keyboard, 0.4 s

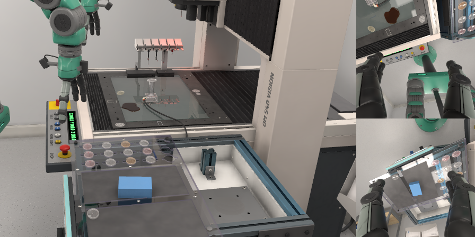R -256 507 1149, 0 100 0, 11 0 99, 126, tips 0 -75 146, 12 74 147, -12 74 147. L -296 446 1662, 0 100 0, -11 0 -99, 126, tips 0 75 145, 12 -74 147, -12 -74 147. Camera 754, 3 41 91, 100 -7 0

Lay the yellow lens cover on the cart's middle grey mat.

R> d11 f10 s1 q1 l1 x8 thumb 0 9 0 index 0 -8 0 middle 0 -8 0 L> d2 f8 w9 q2 x8 thumb 0 -9 0 index 0 9 0 middle 0 9 0
